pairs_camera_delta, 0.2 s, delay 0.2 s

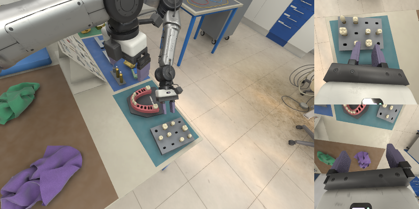R -79 -109 401, -5 51 86, 80 53 -28, 94. L 53 30 676, 10 99 12, -96 13 -26, 31. Base. Camera 676, 13 -56 -82

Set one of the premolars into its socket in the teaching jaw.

R: position x=+0 y=+0 z=+0 | L: position x=+35 y=+42 z=+9 rotation rx=+1.7 ry=-5.6 rz=-8.3
